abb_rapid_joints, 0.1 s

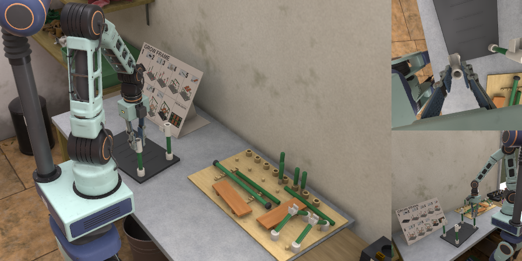R joints -41 4 -5 140 0 35 -64, 265 173 1013, 1 0 -100, 98 18 1, 25. Torso joints 425. Base. Camera -367 -1116 2012, 47 68 -56, 82 -57 -1
MoveAbsJ [-41.0,4.1,-4.5,140.2,0.0,35.5,-64.0], vmax, fine, tool0;
g_MoveTo 24.9;
Set_torso [425.3];
Set_base [0.0,0.0,0.0];

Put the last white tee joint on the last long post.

MoveAbsJ [-40.9,4.3,-4.4,140.2,0.2,35.4,-64.2], vmax, fine, tool0;
g_MoveTo 0.0;
Set_base [0.0,-0.1,0.0];
